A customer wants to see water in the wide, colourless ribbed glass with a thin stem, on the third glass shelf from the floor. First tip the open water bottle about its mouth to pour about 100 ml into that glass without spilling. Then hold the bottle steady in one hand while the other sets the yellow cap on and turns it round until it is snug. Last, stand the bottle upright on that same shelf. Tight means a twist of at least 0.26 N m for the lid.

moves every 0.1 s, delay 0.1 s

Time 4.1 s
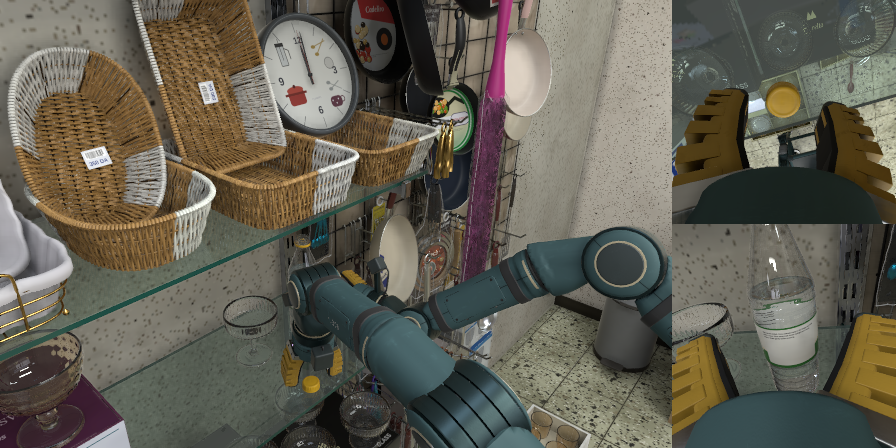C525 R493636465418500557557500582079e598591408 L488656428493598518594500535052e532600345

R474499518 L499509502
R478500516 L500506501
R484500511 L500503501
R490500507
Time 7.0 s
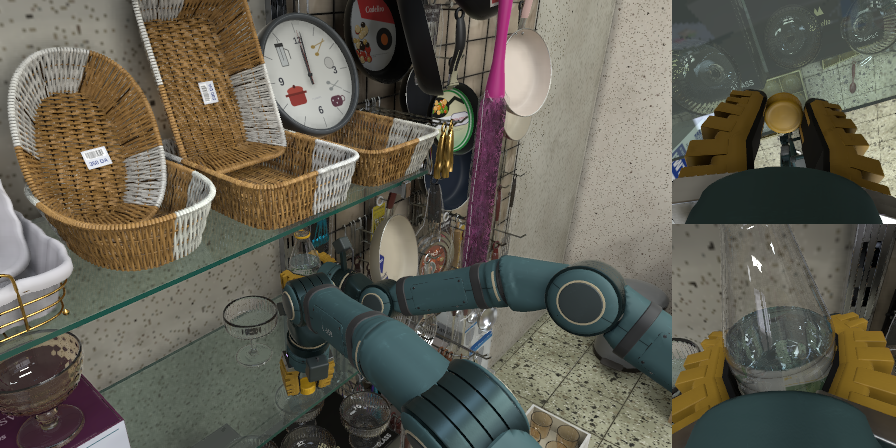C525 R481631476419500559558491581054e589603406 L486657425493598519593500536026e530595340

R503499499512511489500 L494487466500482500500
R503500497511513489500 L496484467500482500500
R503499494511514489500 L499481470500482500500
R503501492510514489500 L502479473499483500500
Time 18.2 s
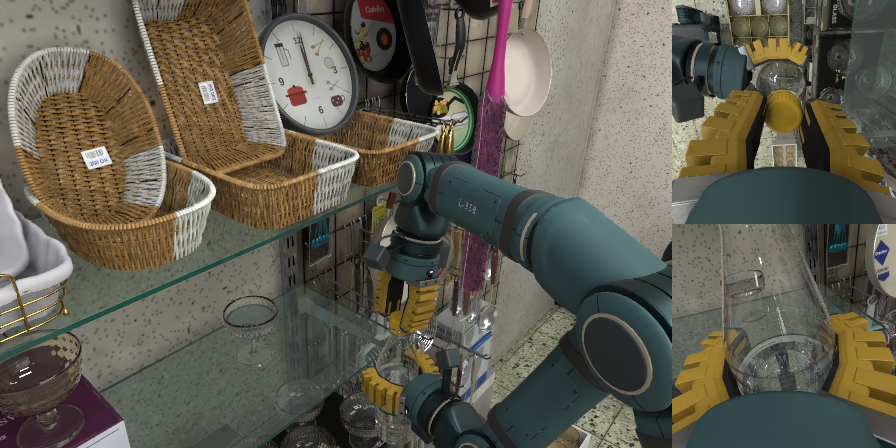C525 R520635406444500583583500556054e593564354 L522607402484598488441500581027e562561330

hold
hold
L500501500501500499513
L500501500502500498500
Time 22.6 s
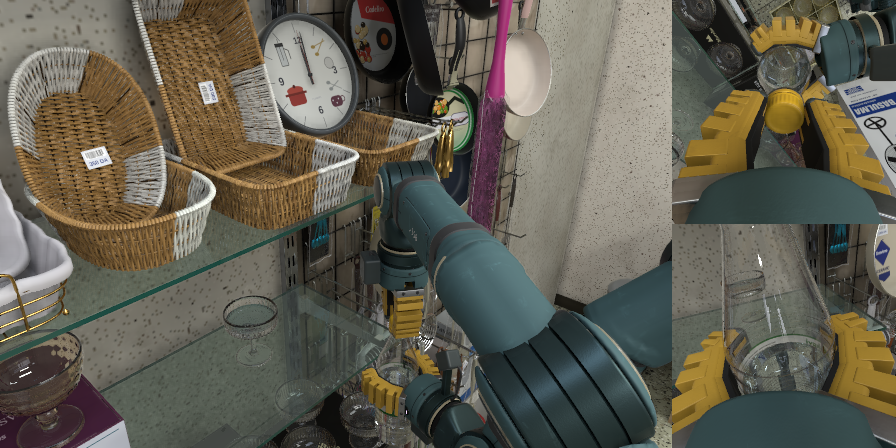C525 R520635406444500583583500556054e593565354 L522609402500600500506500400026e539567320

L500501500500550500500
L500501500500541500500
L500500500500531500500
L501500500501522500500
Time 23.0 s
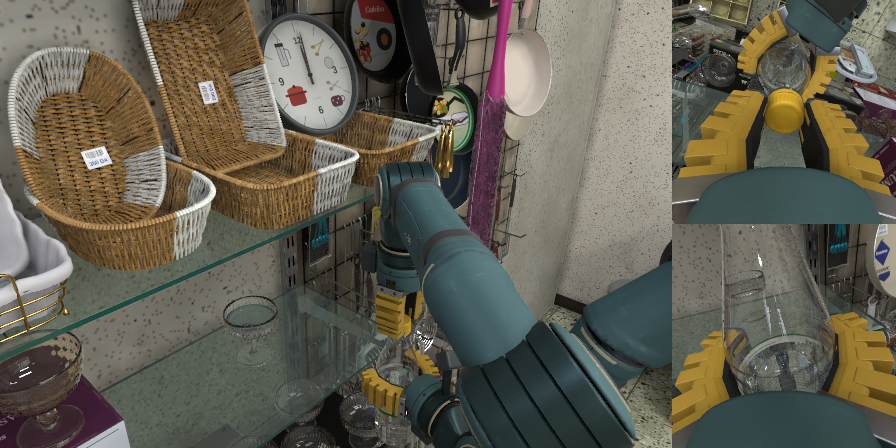C525 R520635406444500583583500556054e592565354 L522609402500600500446500416026e536569320

L500500500501512500500
L500500500
L500500500500500500500
hold
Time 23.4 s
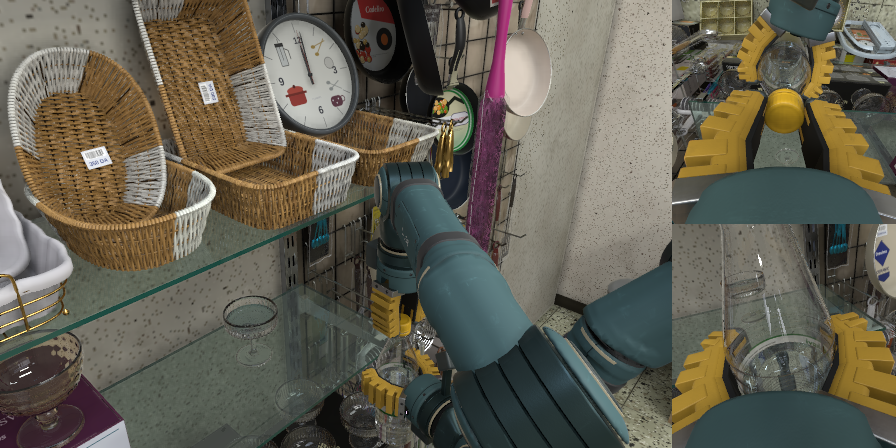C525 R520635406444500583583500556054e592565354 L522609402500600500425500433026e536570319

L501500500500500500500
L501500500500504500500
L500500500500507500500
L500500500500508500500
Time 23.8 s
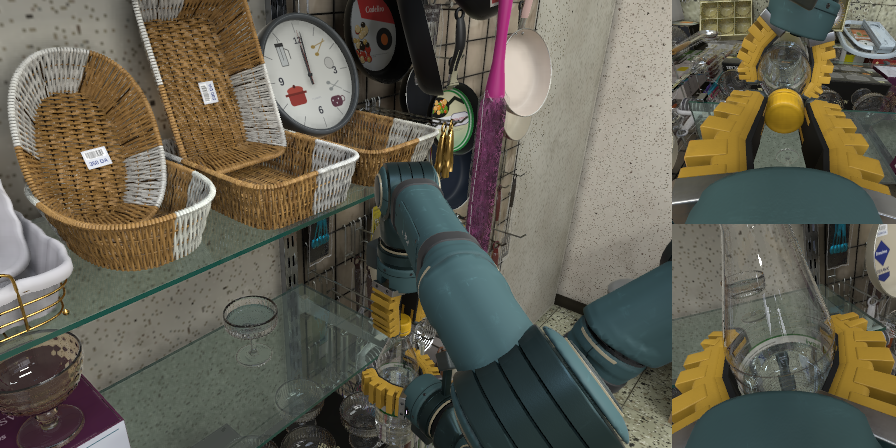C525 R520635406444500583583500556054e592565354 L522609402500600500424500435026e536570319

L500500500500507500500
L500500500500506500500
L500500500500506500500
L500500499500507500500
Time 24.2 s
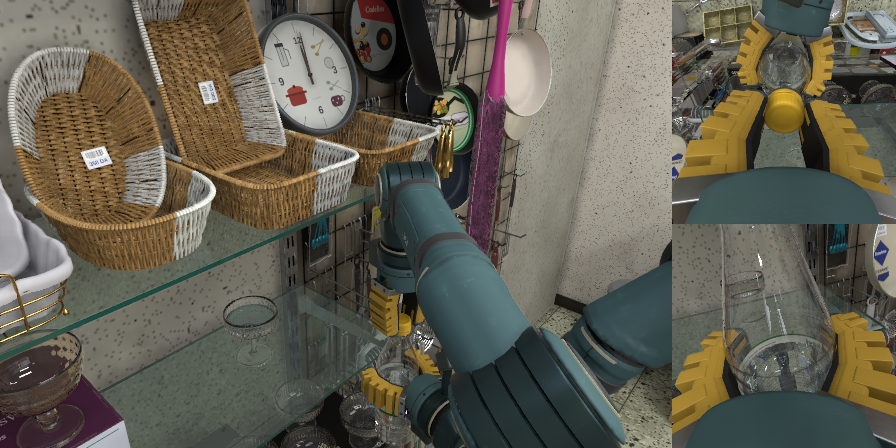C525 R520635406444500583583500556054e592565354 L522609402500600500418500442026e535570320

L500500499500507500500
L500500500500499500500
hold
R500499501500500500500
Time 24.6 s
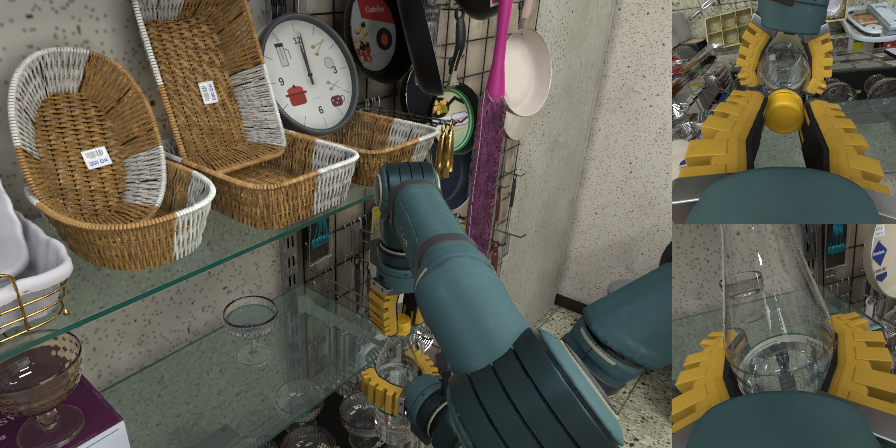C525 R520635406445500583583500555055e592565354 L522609402500600500415500447026e535570319

hold
hold
L501500500500499500528
L501500500500497500500
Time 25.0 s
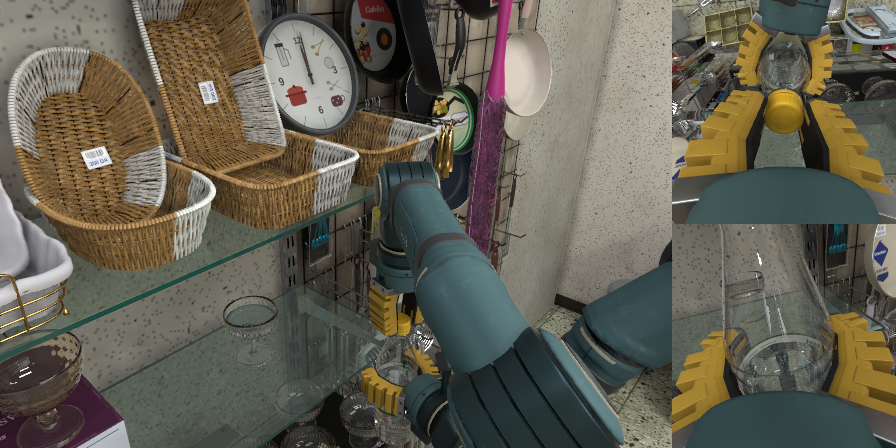C525 R520635406444500583583500556054e592565354 L522609402500600500416500445026e535570320

hold
hold
hold
hold
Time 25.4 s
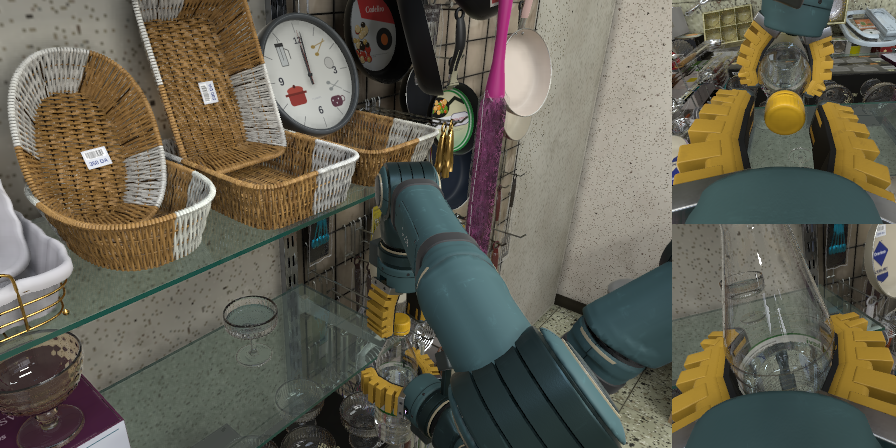C525 R520635406444500583583500556054e592565354 L522609403500600500418500443044e535570320

hold
hold
L500493499
R499499501 L499484497
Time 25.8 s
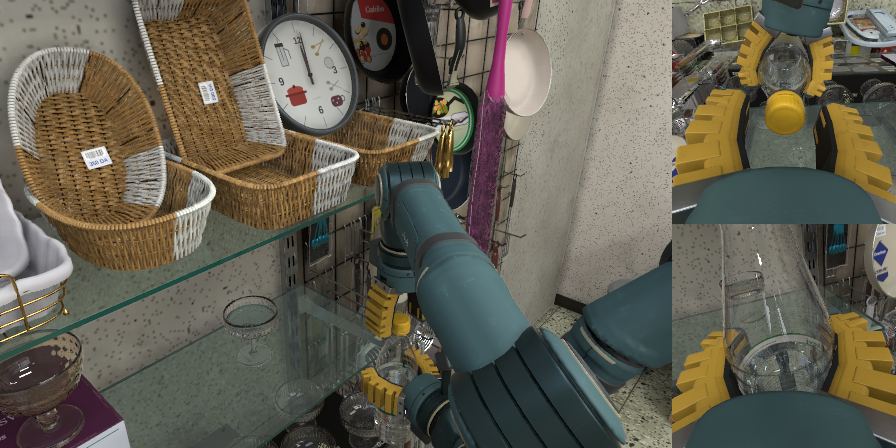C525 R520635406444500583583500556054e592565354 L522609402500600500418500443050e535570320

R491498509500498500500 L499475491
R480496518500496500500 L498471485
R471495529500493500500 L497475481
R466495535500492499500 L496483480
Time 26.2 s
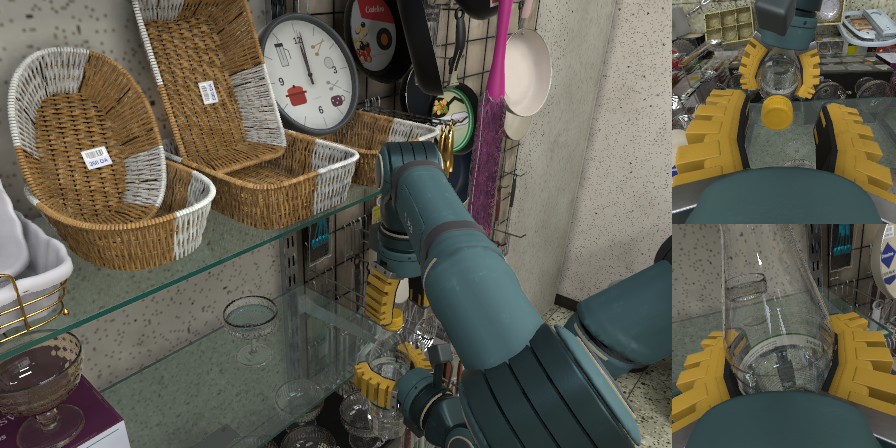C525 R516634410443499582582500557054e591566356 L522600399500600500418500443050e537568317

R466495541500492499500 L496489481
R468494542499492500500 L497492482
R470495545499492500500 L497494483
R471495545500492499500 L498496485
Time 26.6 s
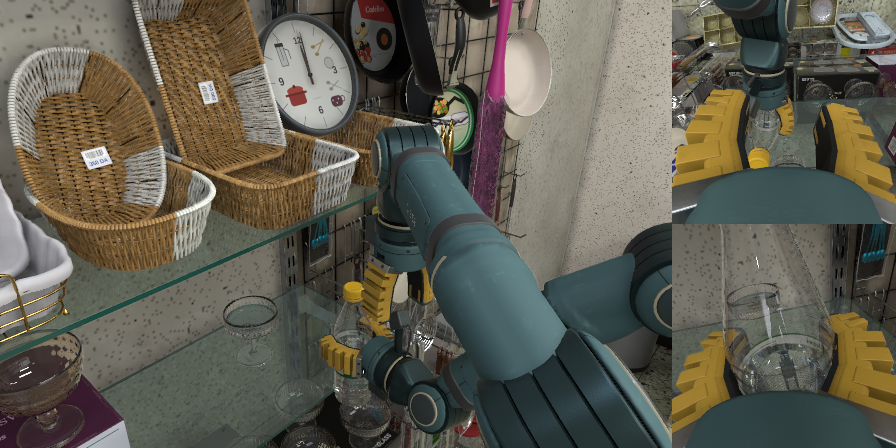C525 R502632425434500575575500566054e588571366 L520595391500600500418500443050e537564310

R474496546500493499500 L497498488
R475497548500493500500 L498498490
R478498549500494500500 L499499494
R479499550500494500500 L500499497
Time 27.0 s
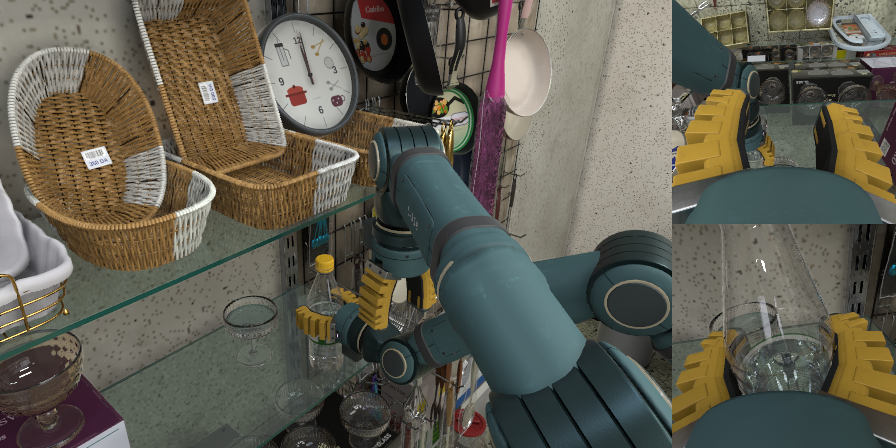C525 R490631444427500568568500573054e585580378 L519594386500600500418500443050e538562305

R481500550500494499500 L500500499
R483503549500495499500
R488506541500496500500
R493509530500497500500
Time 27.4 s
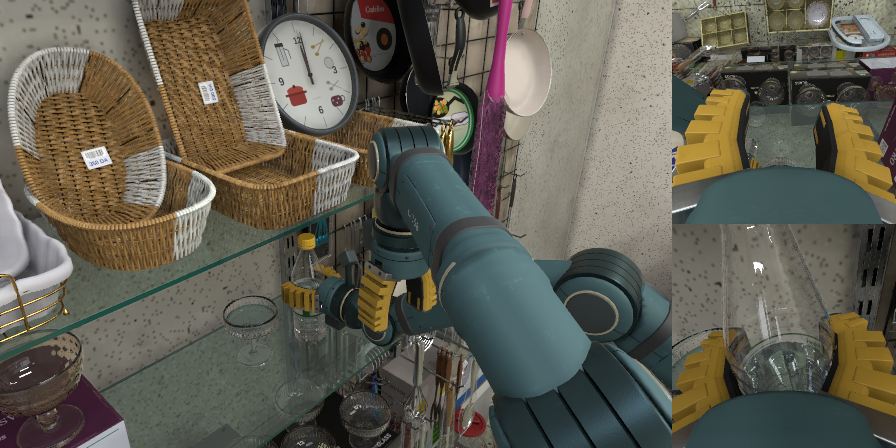C525 R482631465422500563563499578054e582593392 L519593385500600500418500443050e538562304

R497509518
R499508508
R499507502
R500505500
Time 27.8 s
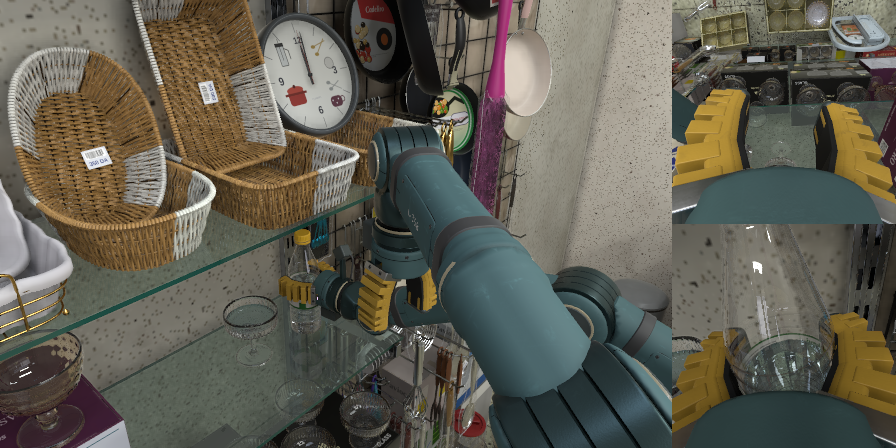C525 R480635474421500561561499579054e582603398 L519593385500600500418500443050e538562304

hold
R500501500
hold
hold
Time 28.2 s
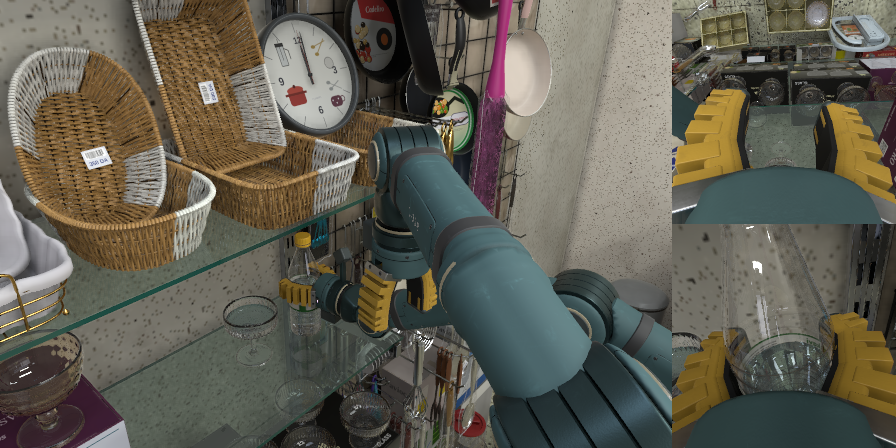C525 R480636474421500561561500579054e582604398 L519593385500600500418500443050e538562304

R500500500
hold
hold
hold
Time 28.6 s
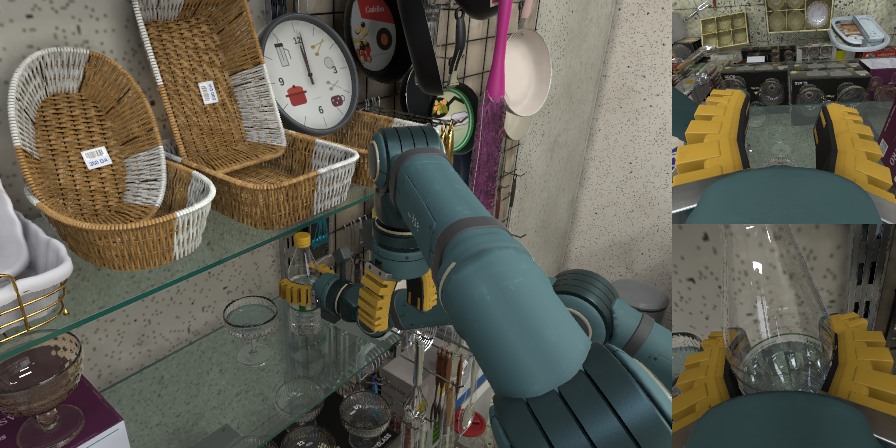C525 R480636474421500561561500579054e582604398 L519593385500600500418500443050e538562304

R500500500500500500514
hold
hold
hold
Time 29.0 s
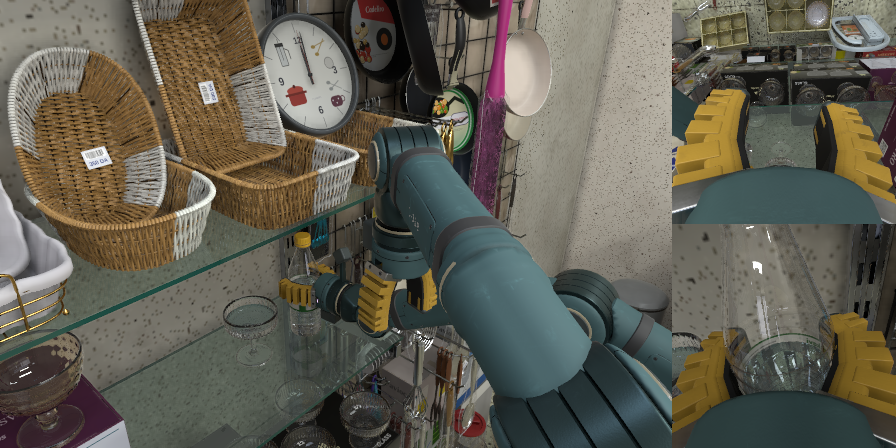C525 R480636474421500561561500579054e582604398 L519593385500600500418500443050e538562304

hold
hold
hold
hold
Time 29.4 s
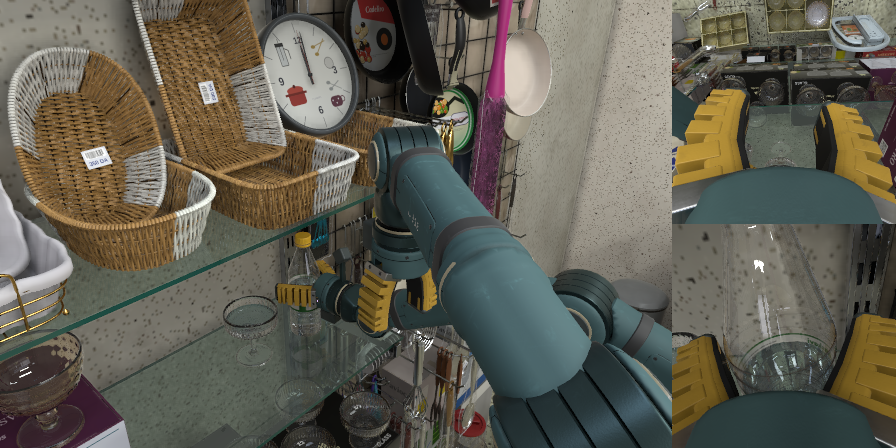C525 R480636474421500561561500579079e582604398 L519593385500600500418500443050e538562304

R504501497
R510501492
R520500485
R527500479
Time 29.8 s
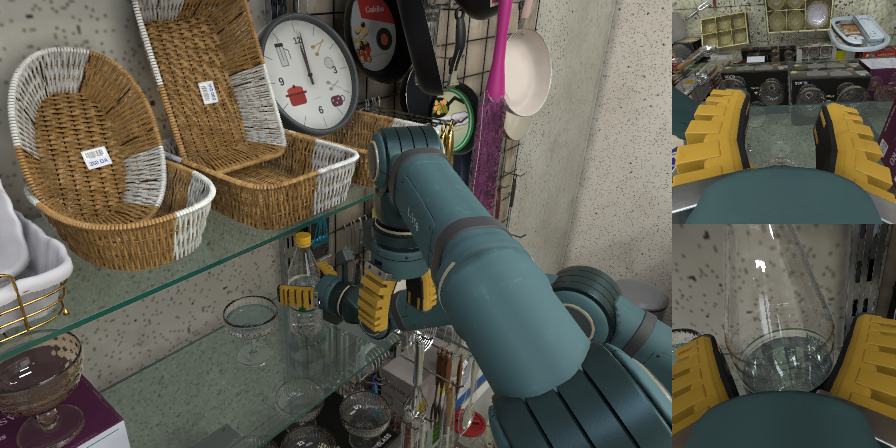C525 R482637473421500561561500579079e583601398 L519593385500600500418500443050e538562304

R532500476
R532500475
R529500478
R523500482
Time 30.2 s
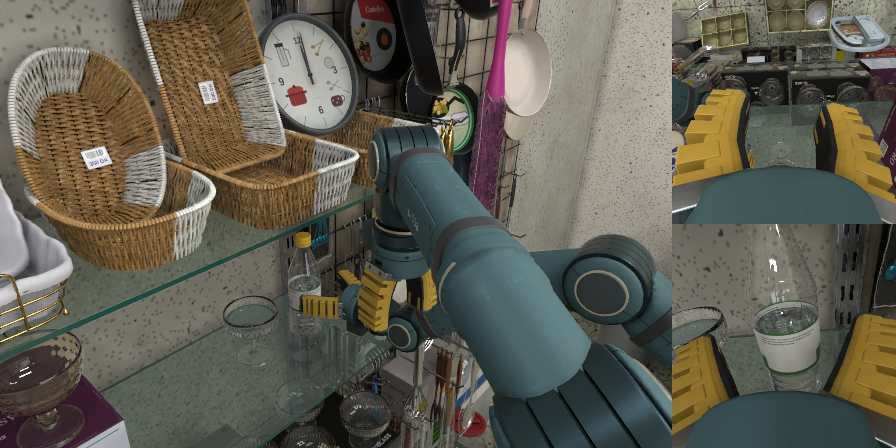C525 R494637463421500561561500579079e589587395 L519593385500600500418500443050e538562304

R516501488
R510501493
hold
hold
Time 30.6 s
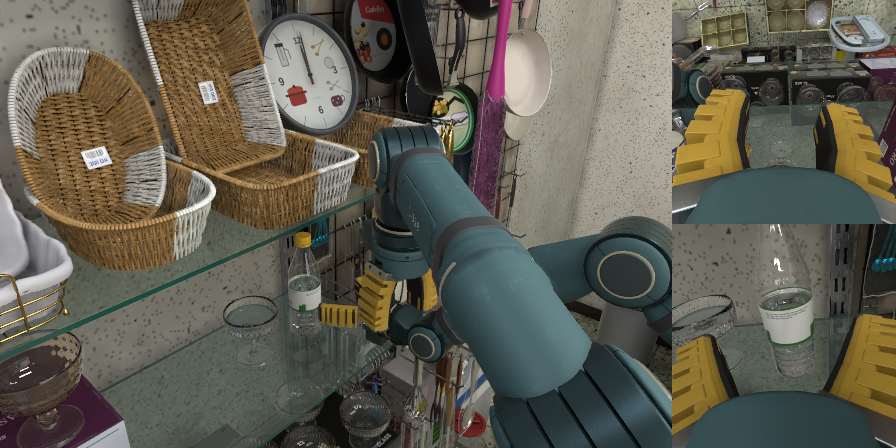C525 R501637458421500561561500579079e593581393 L519593385500600500418500443050e538562304

R500500500
hold
hold
hold
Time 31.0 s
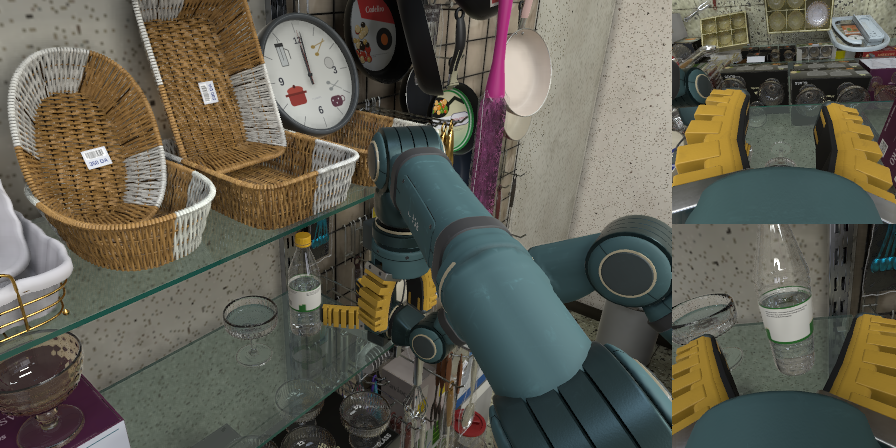C525 R502637457421500561561500579079e593581393 L519593385500600500418500443050e538562304

hold
hold
hold
hold
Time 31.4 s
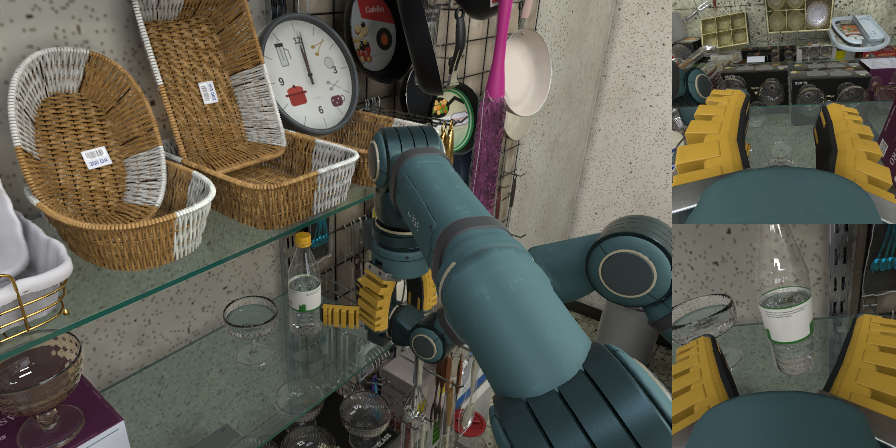C525 R502637457421500561561500579079e593581393 L519593385500600500418500443050e538562304

hold
hold
hold
hold
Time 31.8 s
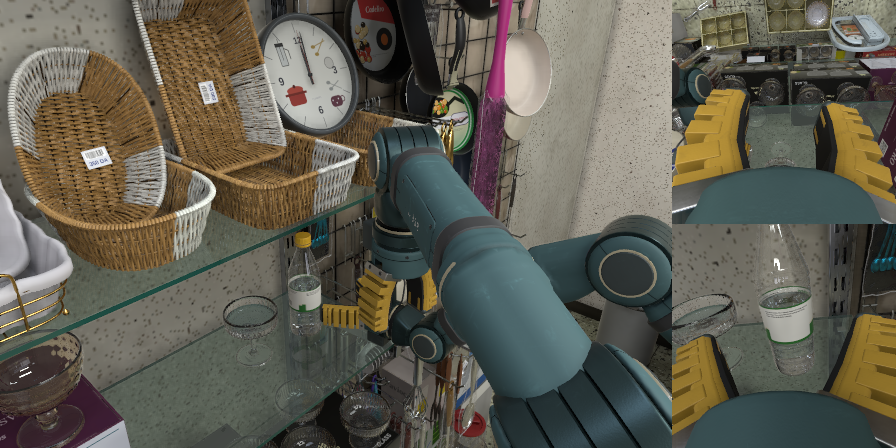C525 R502637457421500561561500579079e593581393 L519593385500600500418500443050e538562304

hold
hold
hold
hold
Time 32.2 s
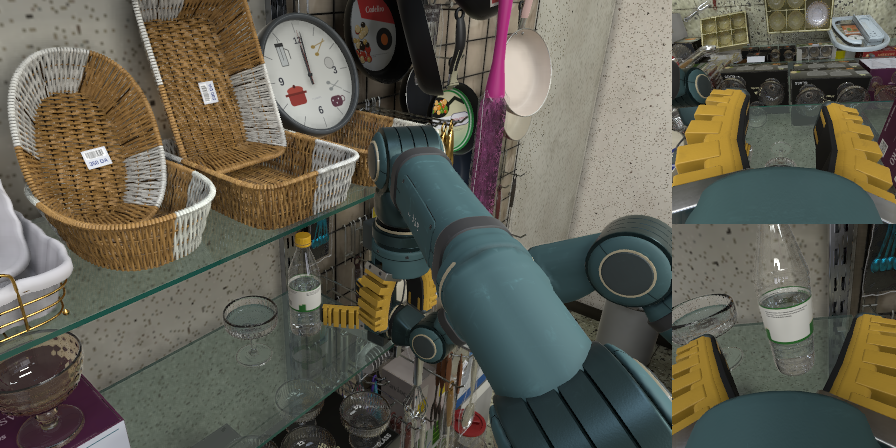C525 R502637457421500561561500579079e593581393 L519593385500600500418500443050e538562304

done
